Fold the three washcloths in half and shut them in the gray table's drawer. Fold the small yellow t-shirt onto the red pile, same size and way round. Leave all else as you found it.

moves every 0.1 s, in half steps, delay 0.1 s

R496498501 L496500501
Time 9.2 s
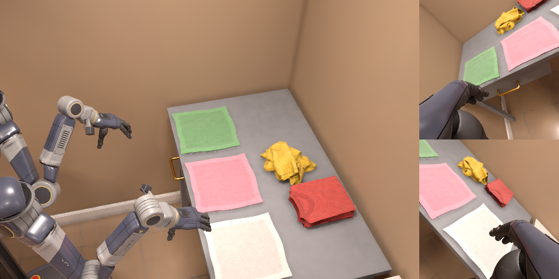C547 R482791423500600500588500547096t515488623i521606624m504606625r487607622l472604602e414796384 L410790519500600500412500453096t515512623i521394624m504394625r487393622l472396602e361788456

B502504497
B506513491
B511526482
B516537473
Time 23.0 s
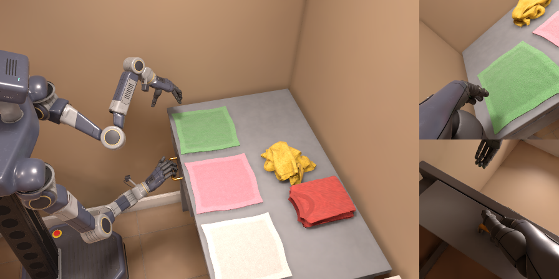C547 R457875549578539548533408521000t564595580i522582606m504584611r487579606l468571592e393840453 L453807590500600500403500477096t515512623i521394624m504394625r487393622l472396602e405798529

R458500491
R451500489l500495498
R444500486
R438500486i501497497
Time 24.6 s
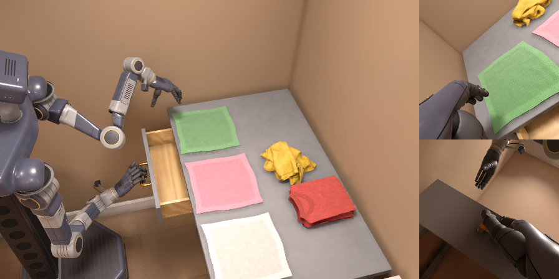C547 R423875541578540548533408521000t564595580i523581605m504584611r487579606l468569591e371846440 L453807590500600500403500477096t515512623i521394624m504394625r487393622l472396602e405798529

R438500486
R438500486l500495499
R440500486
R453500488
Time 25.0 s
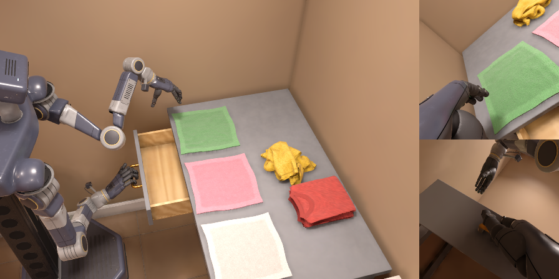C547 R414875538578540548533408522000t564595580i523581605m504584611r487579606l468569591e376846439 L453807590500600500403500477096t515512623i521394624m504394625r487393622l472396602e405798529

hold
Ri501497498
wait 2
R478500496
R474500495
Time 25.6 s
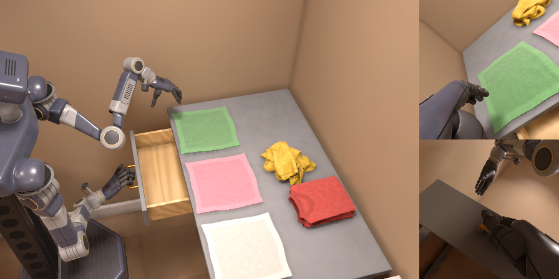C547 R412875538579540548533408522000t564595580i523581605m504584611r487579606l468569591e376846439 L453807590500600500403500477096t515512623i521394624m504394625r487393622l472396602e405798529

R469500494i501497498
R467500493
hold
hold
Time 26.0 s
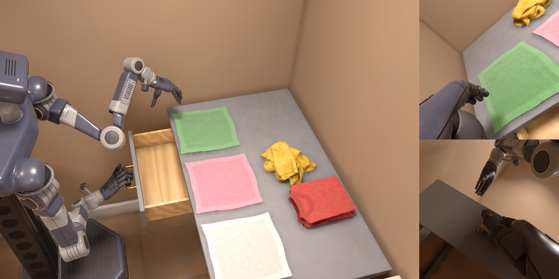C547 R410875537578540548533408522000t564595580i523581605m504584611r487579606l468569591e377845439 L453807590500600500403500477096t515512623i521394624m504394625r487393622l472396602e405798529

hold
R471500494
R460500492l500495499
R456500492
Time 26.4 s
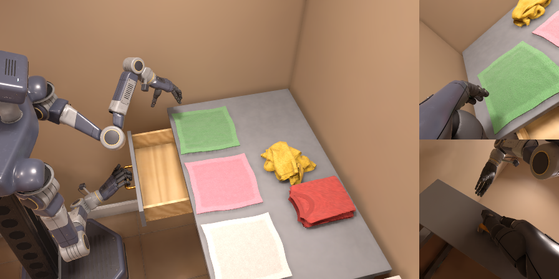C547 R408875537578540548533408522000t564595580i523581605m504584611r487579606l468569591e377845439 L453807590500600500403500477096t515512623i521394624m504394625r487393622l472396602e405798529

R458500491
R467500493
hold
hold
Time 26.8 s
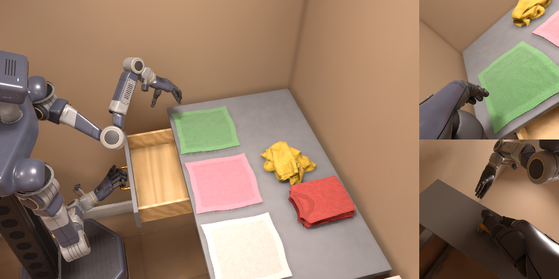C547 R404875536578540548533408522000t564595580i523580605m504584611r487579606l468568591e377845439 L453807590500600500403500477096t515512623i521394624m504394625r487393622l472396602e405798529

Ri500497498
R481500497
R472500495
R462500492
R457500489
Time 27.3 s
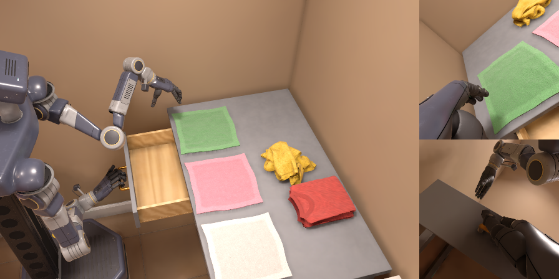C547 R402875536578540548533408522000t564595580i523580605m504584611r487579606l468568591e377845439 L453807590500600500403500477096t515512623i521394624m504394625r487393622l472396602e405798529

R460500490
R469500492
hold
hold
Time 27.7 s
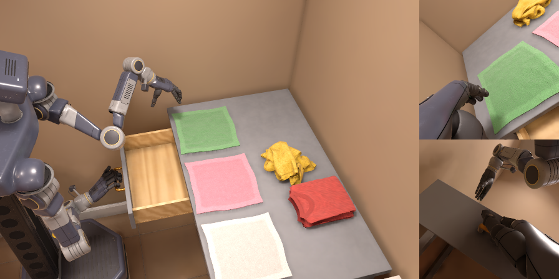C547 R399875535578540548533408522000t564595580i523580605m504584611r487579606l468568591e377845440 L453807590500600500403500477096t515512623i521394624m504394625r487393622l472396602e405798529

R482500497i501497499
R481502497
R471502494
R462500492
R458500491i501497498
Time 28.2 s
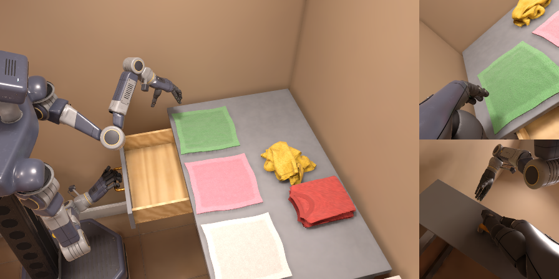C547 R397875534578540548533408522000t564595580i523580605m504584611r487579606l468568591e377846440 L453807590500600500403500477096t515512623i521394624m504394625r487393622l472396602e405798529

R458502491l499496499e485504513
R467502493
hold
Ri501498498l499496499
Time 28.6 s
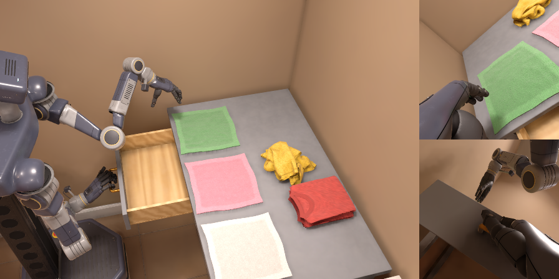C547 R393875534578540548533408522000t564595580i523581605m504584611r487579606l467568591e377846441 L453807590500600500403500477096t515512623i521394624m504394625r487393622l472396602e405798529

hold
R484500496
R489492497l499496499
R494482500i501497498
R496466499l499497499
R495452497i501499498l499499500
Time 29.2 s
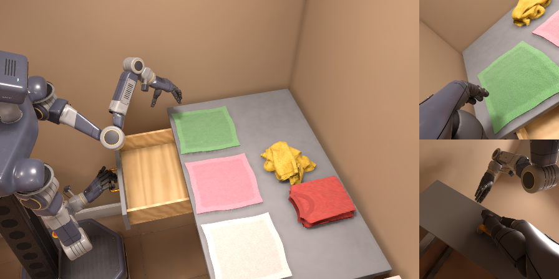C547 R394873534578539548533408521000t564595580i524579605m504584611r487579606l466565590e379845441 L452807590500600500403500477096t515512623i521394624m504394625r487393622l472396602e405798529

R494446493i500500498l499501500
R497444490i499502501l500501500 L500500500
R502444485497502503500l501503501 L504502501
R505446480494502510500i499502502l502503501 L506502500
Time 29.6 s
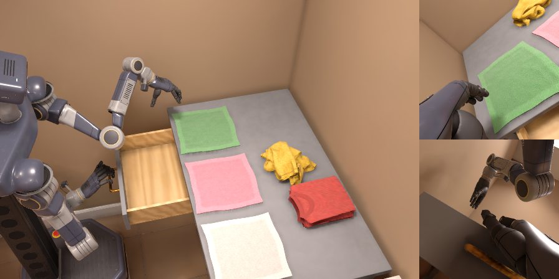C547 R393860532578539548533408521000t564595580i523579604m504584611r487579606l466566591e387843440 L453807590500600500403500477096t515512623i521394624m504394625r487393622l472396602e405798529

R508446475493500512500e542482480 L509502502
R508446471493500512500l502501500 L509502502
R508446469493500512500 L509502502
R508448471493500510500 L509502502
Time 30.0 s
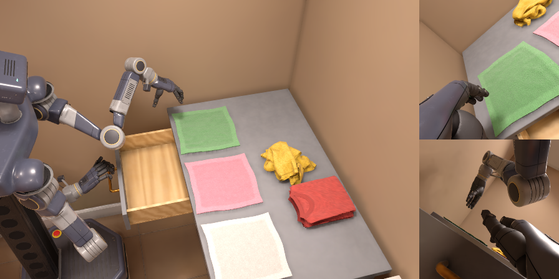C547 R395850527575548546541412525000t564595580i523580605m504584611r487579606l468568591e396838436 L455807591500600500403500477096t515512623i521394624m504394625r487393622l472396602e405798530

R513450472493500510500 L509502502
R520452474493502512500 L511502501t500499500r500502500l500501501e502492499
R532456474492504515500 L511502501t500494502i500503501m500502500
R544462477490506517500 L511502501t500497501m500503500r500503500l500502501
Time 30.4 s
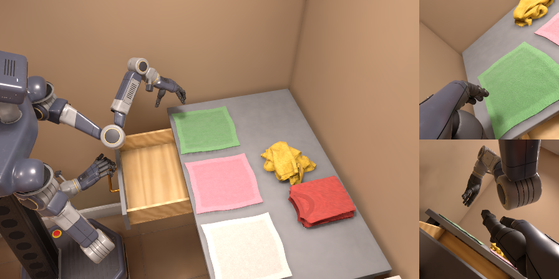C547 R399840520570558542550419530000t564595580i523580605m504584611r487579606l469568591e403833431 L458808591500600500403500477096t515511623i521394624m504394625r487394622l472396603e406797530

R552468479489506520500 L512504505t500493502m500502500r500502500
R557470480489506520500 L514504504t500486502i500505501m500503500r500504500l500502501
R559470481491506519500 L513504503t500498500i500502500m500501500l500502501
R559470481491506519500 L511504503t500494501i500505501m500503500r500504500l500503502
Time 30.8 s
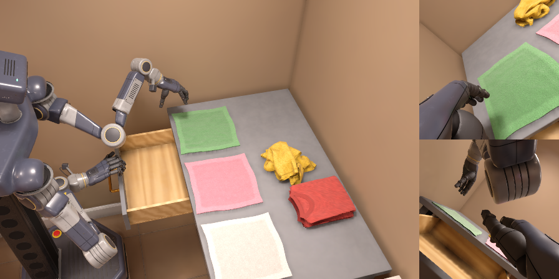C547 R411833516561571534563430534000t564595580i523580605m504584611r487579606l469568591e405829424 L461809592500600500403500477087t515500626i521400626m504397625r488398622l472398604e406797531

R559470481489506520500 L511504503t500506498i500501499m500503500l500499500
R559470481489506520500 L513506503t500497500i500503500m500502500r500504500l500503502
R559470481491506519500 L513506503t500487501i500507501m500504500
R559470481491506519500 L512504505t500499499i500503500m500505500r500504500l500504502
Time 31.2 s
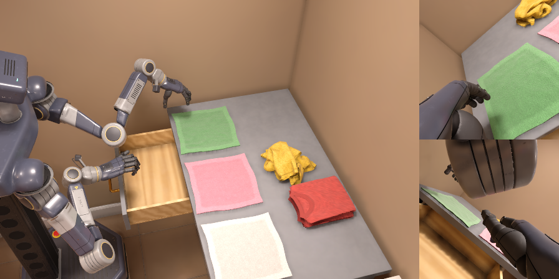C547 R424827511551583525574444536000t564595580i523580605m504584611r487579606l469568591e403829420 L464811593500600500403500477085t515501625i521403625m504400625r488402622l472401605e406797532

R558474486491506519500e512502521 L511504503m500505500
R560476493491506519500e531492531 L509504504t500502499i500500499m500501500r500503500l501503501
R562480506491508519500e542484538 L507504502t500486500i500508500m500505500
R562482514492508517500e547476541 L505506503t500498500i500501500m500501500r500503500l500503501
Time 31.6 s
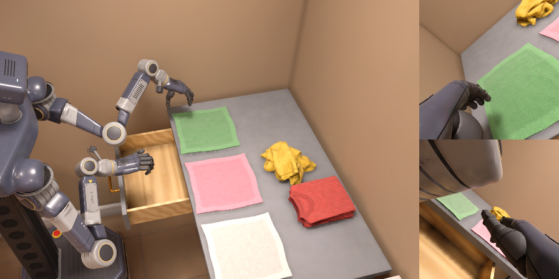C547 R439822509536592515584460536000t564595580i523580605m504584611r487579606l469568591e408828426 L467812594500600500403500477074t515495625i521408626m504405625r488406622l473405607e407797533

R563486524494508516500e551470542 L502508501t500492500i500504500m500504500
R562488530496508516500e549464542 L502506499t500506499i500500499m500503500r500503500l500503501
R563488532497508518500e545462541 L502506499t500500499i500501500m500501500
R562490530495508518500e541460543 L501506502t500495500i500503500m500502500r500504500l500503501
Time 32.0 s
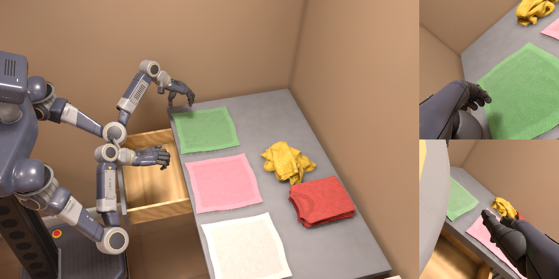C547 R451820514526596510590472533000t564595580i523580605m504584611r487579606l469568591e419820435 L468813594500600500403500477067t515492625i521411625m504409625r488409621l472408608e406797533

R562490530494508516500e539460541 L501506502t500499500i500502500m500501500r500503500
R562490530494508516500e535460542 L502506501i500503500m500504500r500504500l500503501
R562490530494508516500e531458543 L502508499m500505500
R563490532496508516500e527456544 L500506500t499500500i500502500m500504500r500503500l500503501
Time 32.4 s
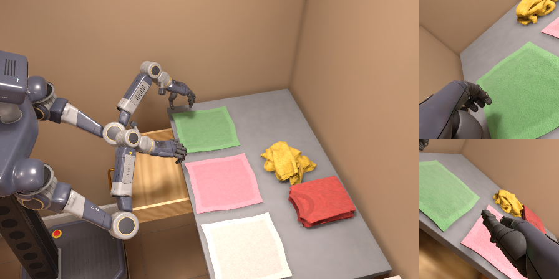C547 R465818521513599504595487529000t564595580i523580605m504584611r487579606l469568591e427810445 L469815594500600500403500477064t515491624i521414625m504411625r488413621l472411609e406798534

R565490532496508516500 L500506500t500497500m499500500l500502500
R559492527496506516500 L502506499t500489500i500505500m500501500
R535494515496504509500 Lt500497500i500502500
Lt500502500i501500500m500503500
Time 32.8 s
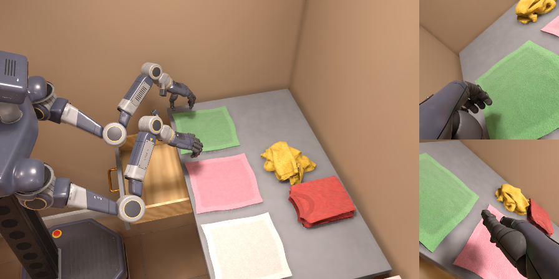C547 R477817527500600500597500524000t564595580i523580605m504584611r487579606l469568591e431802454 L469817594500600500403500477056t515486624i521417625m504413625r488415621l472413609e406799534

R498498499 Lt500506500i500498500m500502500
hold
hold
hold
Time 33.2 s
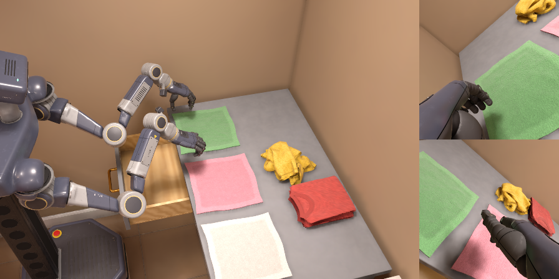C547 R478816527500600500597500523000t564595580i523580605m504584611r487579606l469568591e431802454 L469817594500600500403500477060t515490624i521416625m504416625r488415621l472413609e406799534

L498498501
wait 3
Rt507491506i500502506m500501501
Rt511463524i499510516m500504504r500504505l500502503
Rt495432540i499520519m500514511r500513512l501511511
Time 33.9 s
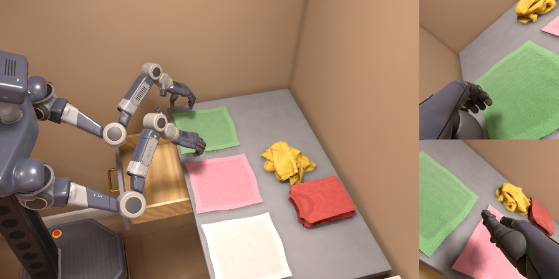C547 R478817527500600500597500523000t568591583i523582609m504585612r487579606l469568591e431802454 L469817594500600500403500477060t515491624i521416625m504416625r488415621l472413609e406799534

Rt458411538i499524511m500516511r500521514l503524514
Rt446426522i499510504m500516508r500519510l504529509
Rt457456506i499501501r500515504l503522501
Rt481479497i499500500m500505502
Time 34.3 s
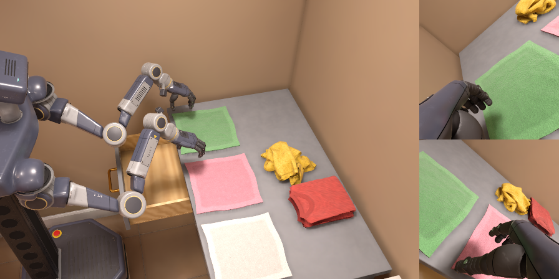C547 R478817527500600500597500523088t531501626i522605624m504603624r487601621l471597605e431802454 L469817594500600500403500477060t515491624i521416625m504416625r488415621l472413609e406799534

Rt494491498l500505498
Rt493496498
Rt494499499 B501500500
B508503500
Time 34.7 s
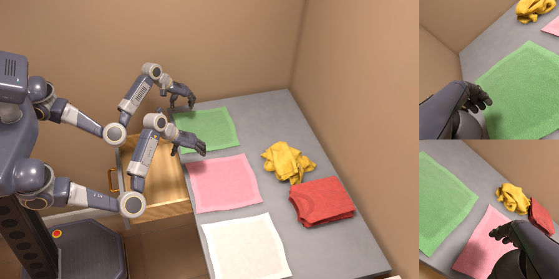C547 R478817527500600500597500523096t518487623i521604625m504607625r487607621l472604602e431802454 L469817594500600500403500477060t515491624i521416625m504416625r488415621l472413609e406799534

B520509500
B531514499
B536516499
B535515499
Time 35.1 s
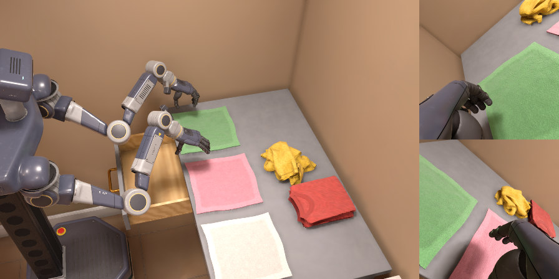C547 R486816533500600500597500523096t515488623i521604625m504606626r487607621l472605602e441802462 L478817600500600500403500477060t515491624i521416625m504416625r488415621l472413609e416799542

B527512499
B514506500
hold
hold
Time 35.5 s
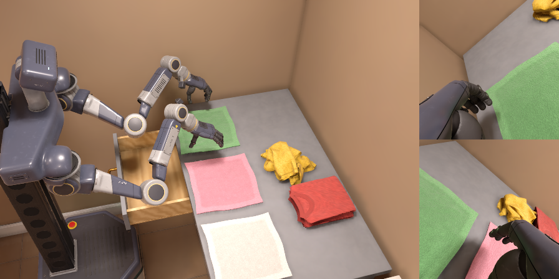C547 R495817540500600499597500523096t515488623i521604625m504607626r487607621l472605602e448802467 L487817608500600499403499477060t515491624i521416625m504416625r488415621l472413609e423799546

hold
hold
hold
hold
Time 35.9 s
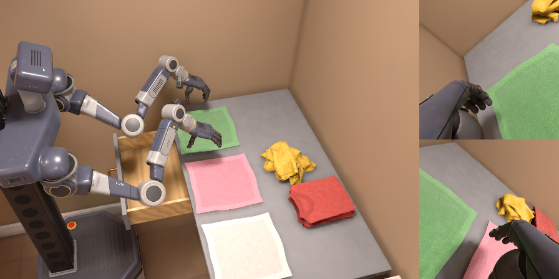C547 R494817539500600500597500523096t515488623i521604625m504607626r487607621l472605602e448802466 L486817606500600500403500477060t515491624i521416625m504416625r488415621l472413609e423799546

hold
hold
hold
R504510513502500501500t500504502i500499501m500498500r500497500l500499501 L501510502
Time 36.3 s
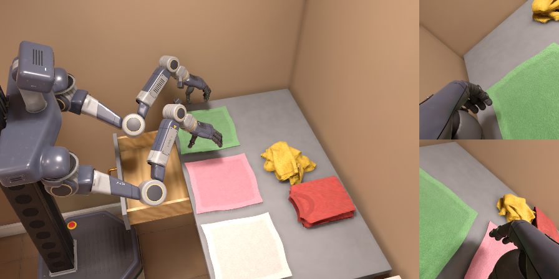C547 R494816539500600500597500523096t515488623i521604625m504607626r487607621l472605602e448802467 L486817607500600500403500477060t515491624i521416625m504416625r488415621l472413609e423799546

R509522526504500501500t500507502m500499500r500493500l501495503 L505520503498500499500
R511526532506500500500t500516504i500493502m500496500 L505526505
R509524533506500500500t500505501i500494501m500493500r500494500 L504526505498500499500
R509522531506500500500i500495500m500488500r500494500l500496502 L503524503498500499500
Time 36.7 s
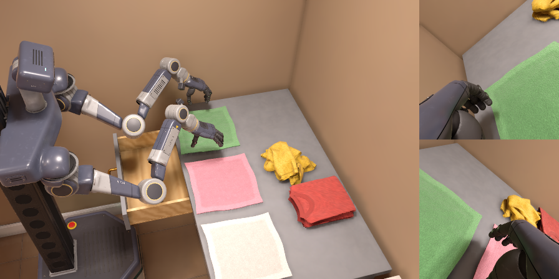C547 R497821545499600503597500523089t515498626i521600626m504604625r487600621l472600605e447803470 L487821607500600499403500477060t515491624i521416625m504416625r488415621l472413609e422801547

R509524531506500500500t500501498i500494499m500488500r500494500l500493503 L505522503498500499500
R511524530504500501500t500505499i500492499m500490500r500494500l500492504 L505522505498500501500
R511524530504500501500i500494500m500493500r500494500 L505524505498498501500
R509522526506500500500t500507499i500495500m500495500r500494500l500493502 L503524503498498499500
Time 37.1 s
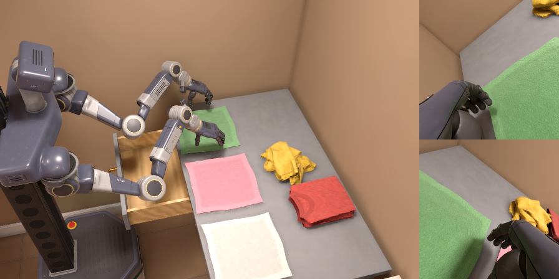C547 R499827552498600507597500523074t515502625i521591625m504590625r487593621l472593608e446804475 L489826608500600497403500477060t515491624i521416625m504416625r488415621l472413609e422803548

R506524521506500500500t500503500i500495500m500495500r500494500 L502524501498500499500
R504524515t500504500r500495500l500498500 L501522502
R501524510i500499500m500499500 L500524500
R499524504t500513499i500495500m500497499 L499524498
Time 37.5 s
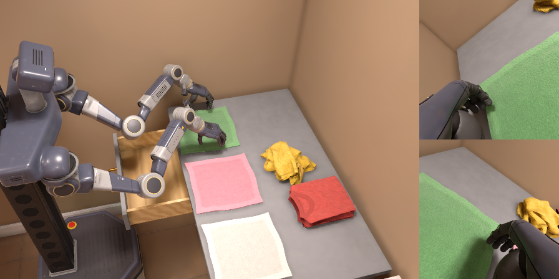C547 R501832557498599510597500523064t515507625i521585625m504585625r487586621l473584611e444805477 L490832609501600495403500476060t515491624i521416625m504416625r488415621l472413609e421805549

R499522498t500501500i500499500m500499500 L499522498e498504499
R499518498t500511500i500493500m500496500 L498520499
R498516499t500496500i500501500m500501500 L498516499
R496510499 L498508499
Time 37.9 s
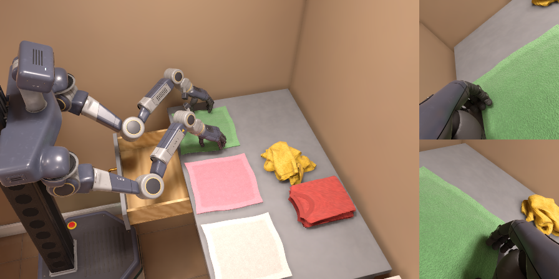C547 R501837557498599510597500523053t515514625i521581625m504582625r487585621l474583611e443807477 L490837609501600495403500477060t515491624i521416625m504416625r488415621l472413609e420807548

R498502499
Rt500496500
Rt500498500m499502501
hold
hold
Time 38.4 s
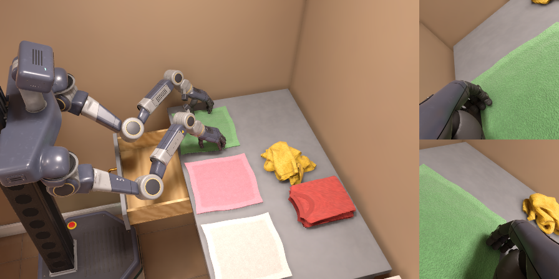C547 R501838557498599510597500523060t515509624i521584625m504584625r487585621l474583611e443807477 L490838609501600495403500476060t515491624i521416625m504416625r488415621l472413609e420807548

Rt500499500
Rm500502500 L499500498
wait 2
R499504498 L498504499
R499506498 L498506499
hold
Rm500503501
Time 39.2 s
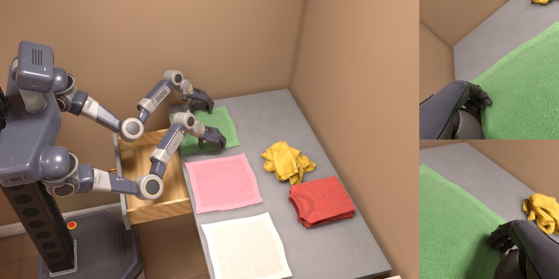C547 R501838557498599510597499523060t515509624i521584625m504584625r487585621l474583611e443808477 L490838609501600496403500476060t515491624i521416625m504415625r488415621l472413609e419807548

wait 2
Rt500505500i500498500m500500501r500493500l499499498 Lt501495500i500503500m500501500r500506500l500506500
Rt501517499i500492500m500496500l499497498 Lt501482498i500509499m500505499
R499504498501500502500t501527496i500486499m500493499 Lt502470495i500515499m500508499
Rt501526495i500485498m500491499r500496500l499497499 Lt502470494i500516498m500510499r500504500l500503500
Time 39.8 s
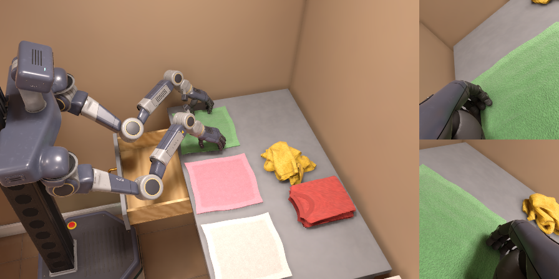C547 R501838557498599510597499523042t516523624i521577625m504581625r487579621l473580609e443808477 L490838609501600495403500477040t516476623i521423625m504419624r488420622l472419609e419807548

R498504499t501518496i500488498m500490499r500493500l500494500 L498504499i500513498m500510499r500507500l500506500
Rt500504499m500492500r500491500l500491500 Lt500496499i500508499m500508500r500510500l500509500
Rt500497501i500498500r500494500l500494500 Lt499503502i500503500r500507500
Rt499489503i500504501m500500501r500499500l500499500 Lt499511503i500497501m500500501r500501500l500501500
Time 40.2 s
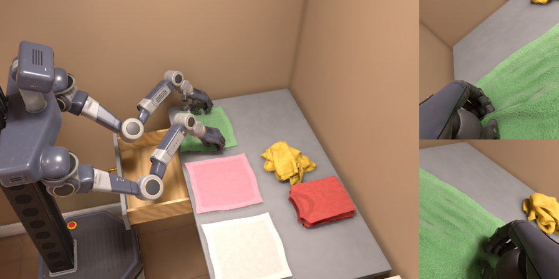C547 R501838557498599510597500523016t517538620i521566624m504572624r487571621l472573609e443808476 L490838609501600495403500477013t517460619i521434623m504429623r488428622l472426609e419807548

Rt499484504i500508502m500503502r500504500l500505500 Lt498518504i500492501m500496501r500496500l500496500
Rt499484503i500509501m500504501r500505500 Lt499519504i500491502m500495502r500495500l500494500
Rt499488502i501507501m499505502r500505500l500504500 Lt499517503i500491502m500494502
Rt499491501i501506501 Lt500513501i500493501
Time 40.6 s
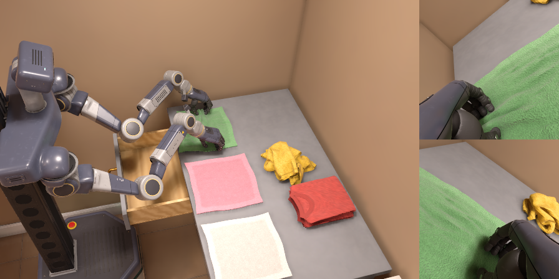C547 R501838557498599510597500523035t515523624i521573625m504572624r487574621l472577609e443808476 L490838609501600495403500477034t515476624i521428625m504427624r488425622l472423609e419807548

Rt499493501m499505502r500501500 Lm500496501
Ri500503500 Lt500507500
Rt500502500i500498500m500501501r500493500l500494500 Lt500494500i500502500m499500500r500505500l500506500
Rt501510498i500495499m500499500 Lt501481497i500509499m500504499
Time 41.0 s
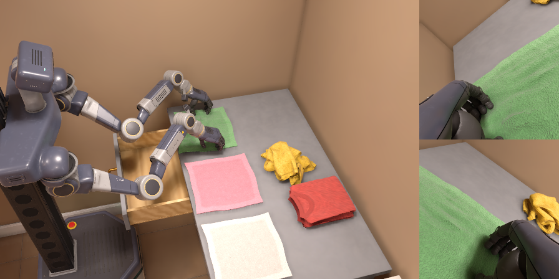C547 R501838557498599510597500523041t515519625i521577626m504573625r487575621l472577609e443808477 L490838609501600495403500477046t515485624i521424625m504425625r488425622l472423609e419807548

Rt501517497i499491499m500497500 Lt502469493i500515497m500507498
Rt501520495i499490498m500496499l500498500 Lt503468490i500516496m500508498r500502500
Rt502523493i499487497m500493499r500498500l500498500 Lt502477492i500513497m500508499r500504500l501503500
Rt502518494i500489497m500493499r500497500l500496500 Lt501490497m500506500r500505500l501505500
